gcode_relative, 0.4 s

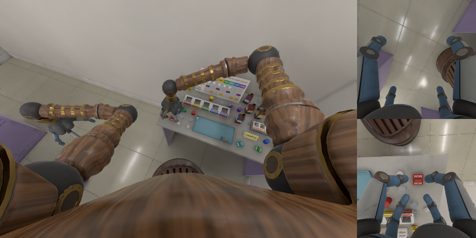R 518 6 76, -1 0 -100, 96 29 -1, 66, tips 0 -43 179, 43 0 179, 0 43 178, -42 0 178. L 437 652 71, 0 0 -100, 69 -73 0, 195, tips 0 110 179, 110 0 179, 0 -110 179, -110 0 179. Camera 100 -3 841, 44 -4 -90, -8 -100 0

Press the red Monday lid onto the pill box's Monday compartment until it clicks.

T1 G91 G1 X1.9 Y0.8 Z-9.7 A0.0 B0.0 C0.0 S48.1
T1 M100 (thumb) 0.0 12.5 0.2
T1 M100 (index) -11.3 0.1 0.2
T1 M100 (middle) 0.0 -10.4 -0.1
T1 M100 (ring) 10.4 0.0 -0.1
T2 G91 G1 X-0.1 Y0.0 Z0.0
